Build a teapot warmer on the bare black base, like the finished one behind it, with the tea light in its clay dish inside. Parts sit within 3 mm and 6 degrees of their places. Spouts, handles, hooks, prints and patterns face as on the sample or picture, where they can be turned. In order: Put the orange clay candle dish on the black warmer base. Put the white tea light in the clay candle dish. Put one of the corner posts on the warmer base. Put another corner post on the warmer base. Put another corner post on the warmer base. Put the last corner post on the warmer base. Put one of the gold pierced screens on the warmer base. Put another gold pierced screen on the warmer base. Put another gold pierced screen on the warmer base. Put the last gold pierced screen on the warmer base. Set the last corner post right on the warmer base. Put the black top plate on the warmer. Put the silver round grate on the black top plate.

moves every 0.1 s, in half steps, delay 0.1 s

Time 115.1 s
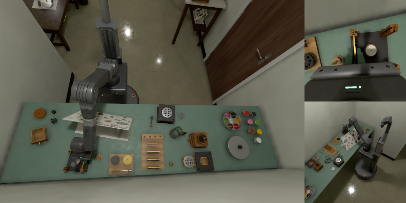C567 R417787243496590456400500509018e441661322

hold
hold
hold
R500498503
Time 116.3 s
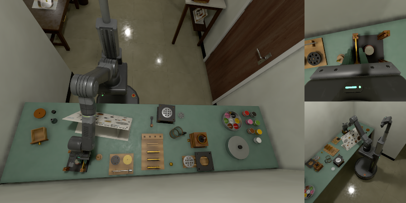C567 R419773243498590456400500504022e442653329

R570456508498476499500
R590474511497470500500
R596490513497468500500
R597502511498466499500
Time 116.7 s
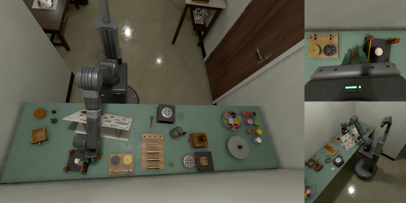C567 R435767245506589455401499485022e447648334

R594506512498464499500
R590506514497462498500
R586506513497462498500
R581506512498464499500
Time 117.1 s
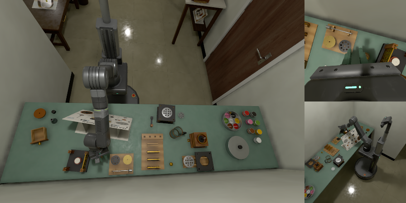C567 R455768248519588457409500459022e454647335

R581508512498464499500
R581508512497464498500
R579506512498462496500
R577506514500462497500
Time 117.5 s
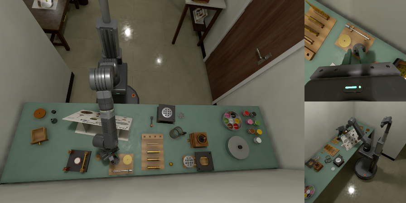C567 R476771250533587464427500432022e461649334

R579506512497464498500
R580506514497464498500
R579506515500464497500
R582508515500464497500
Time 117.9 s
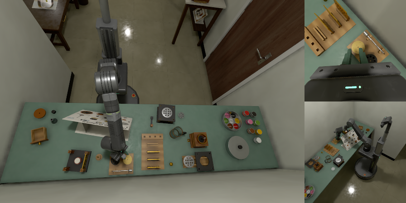C567 R492772253542586472446499416022e465651332

R583508513498464496500
R586508516500462497500
R589508518500462497500
R597510519498464496500
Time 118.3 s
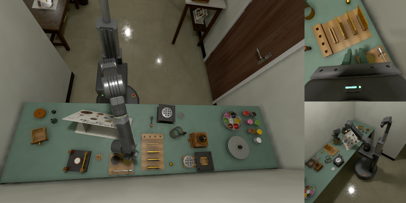C567 R511774256550585485472500404022e473656330

R598510517500468497500
R593512516500472497500
R582512515500476497500
R563512510500484497500
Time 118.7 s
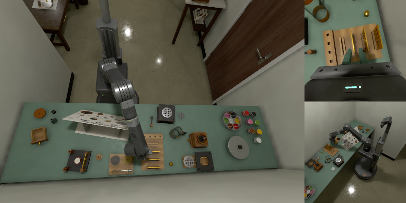C567 R532777260554584497495500400022e483662328

R542510507500490497500
R521508506
R506504502500498500500
hold
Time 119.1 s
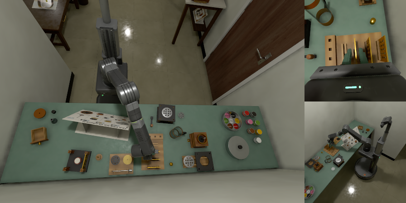C567 R541780261554584501502500400022e489667327

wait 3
R496498502
hold
R496498502
hold
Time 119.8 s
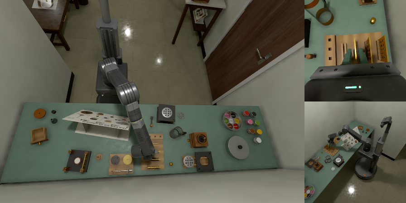C567 R540780261554584501503500400022e489667327

hold
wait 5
R500510503
R503522502
R506532502
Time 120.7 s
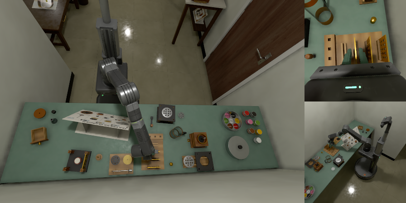C567 R541782261554584501503500400022e489668326

R506534502
R504528501
R502514501
R500504503
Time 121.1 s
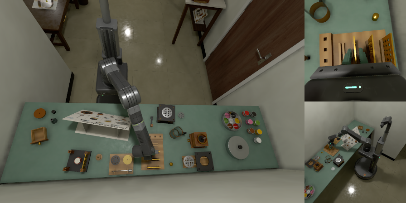C567 R542789261554584501503500400022e491673324

R499500502
hold
hold
R499498502500500500478
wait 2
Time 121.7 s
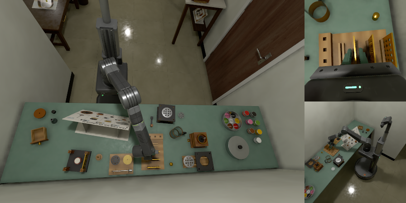C567 R542789261554584502502500400022e491673324

hold
hold
hold
R498496503
R498492503
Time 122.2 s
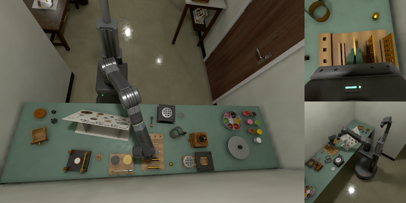C567 R542789261554584502502500400003e492673324

R499486502
R499480502
R496474502
R488468499500502500500
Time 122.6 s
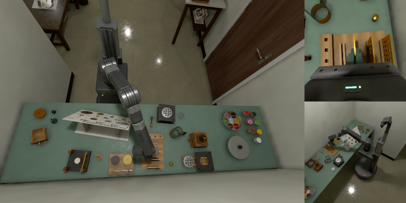C567 R542786261554584502503500400003e491671325

R478464496498504499500
R458464493498508499500
R437464490500514500500
R418464485500520500500
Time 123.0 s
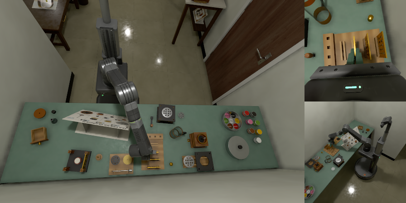C567 R535779259554584498497500400003e487666326

R405462483500524500500
R399464483500528500500
R397468484500530500500
R395472485500534500500
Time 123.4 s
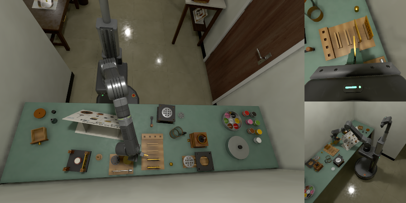C567 R515772255553584488478500402003e476658329

R394474487500536500500
R396476488500536500500
R399480491500536500500
R402486493502538501500
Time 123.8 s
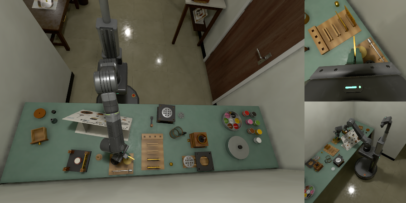C567 R489766251547584472449500414003e462649333

R402486493502538501500
R402488493500536500500
R404490494499536502500
R405492495499538502500
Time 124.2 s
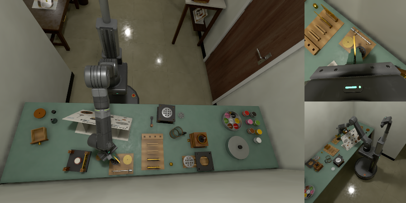C567 R469764250539584462429500429003e455647336

R405492495500538500500
R402494496500538500500
R400496496500536500500
R397496497500536500500
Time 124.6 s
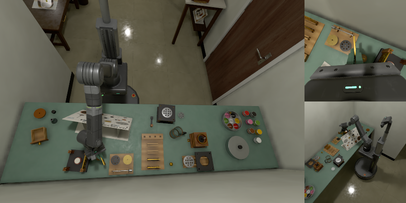C567 R445763248525584451410501456003e446644338

R393498498499538502500
R393500498499536502500
R391502497502534501500
R390504496502534501500
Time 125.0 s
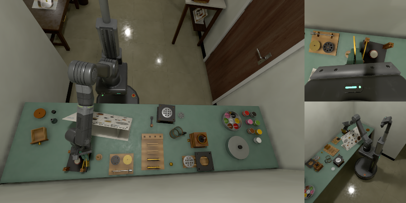C567 R424763247512584447402500479003e441645338

R390504496499530502500
R397506497499526502500
R407510497500522500500
R425510496500516500500
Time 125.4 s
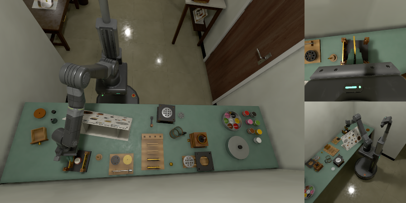C567 R400765246500584446400500501003e432648336

R446510499499510502500
R472508501499506502500
R489506501
hold
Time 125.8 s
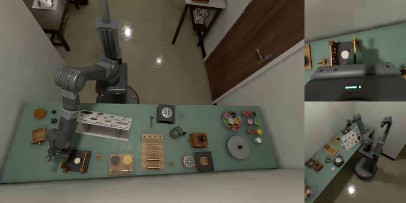C567 R389768245496584446400500508003e426652333

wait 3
R503498502
R506498502
hold
R503496502
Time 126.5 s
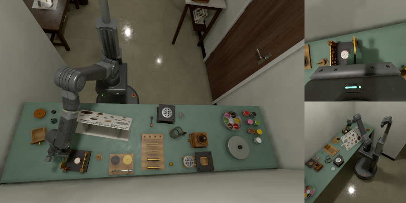C567 R389768245496584446400500508003e426652333

hold
hold
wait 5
R502502504
R504508505
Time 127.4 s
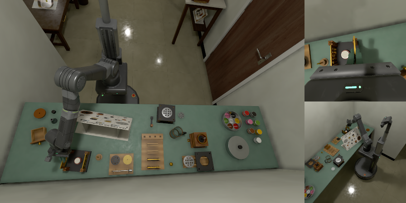C567 R389768245496584446400500508003e426652333

R502510504
R503510502
R502508501
R500506503
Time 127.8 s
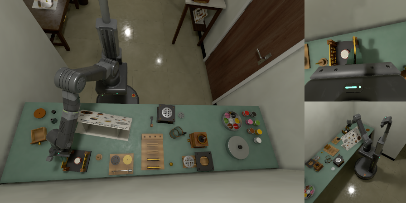C567 R390771245496584446400500508003e426653332

R500504503
hold
hold
hold
R503506502
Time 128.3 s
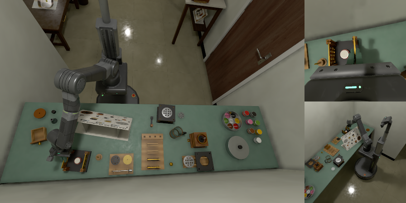C567 R390772245496584446400500508003e425654332

R502518501
R502532501
R500538503
R500538503
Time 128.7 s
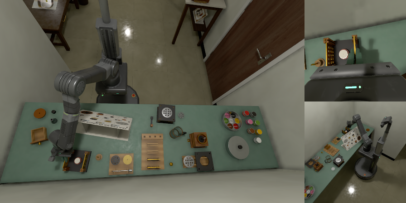C567 R390777245496584446400500508003e425656329

R502534501
R502526501
R502518501
R502512504
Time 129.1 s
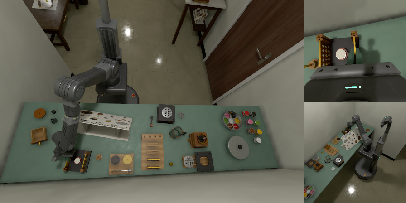C567 R390785245496584446400500508003e423661326

R502508504
hold
hold
R500504503500500500515
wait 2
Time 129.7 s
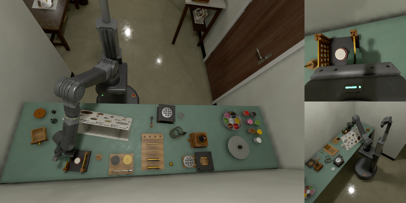C567 R390786245496584446400500508003e423662325

hold
hold
hold
hold
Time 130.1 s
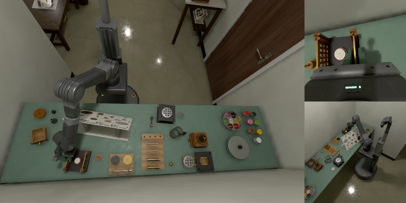C567 R390787245496584446400500508018e423663325

hold
hold
R502492501
R502486501
